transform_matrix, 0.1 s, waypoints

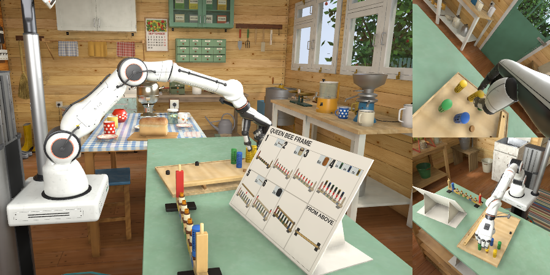R 830 189 99, 0 0 -100, 95 30 0, 8, tips 21 44 176, 22 84 178, 9 62 103, -14 58 91, -30 56 82. Base. Camera 386 -1229 486, 15 96 -23, 99 -15 1
matrix: -0.302 0.953 0.003 0.830 0.953 0.302 -0.002 0.189 -0.002 0.002 -1.000 0.099; gripper: 0.008; thumb: 0.021 0.044 0.176; index: 0.022 0.084 0.178; middle: 0.009 0.062 0.103; ring: -0.014 0.058 0.091; little: -0.030 0.056 0.082
base: 0.000 0.000 0.000

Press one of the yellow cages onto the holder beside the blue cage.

matrix: -0.315 0.949 -0.006 0.800 0.949 0.315 -0.001 0.138 0.001 -0.006 -1.000 0.154; gripper: 0.000; thumb: 0.023 0.061 0.172; index: 0.024 0.070 0.173; middle: 0.009 0.062 0.096; ring: -0.014 0.057 0.085; little: -0.030 0.058 0.077
base: 0.001 0.001 0.001
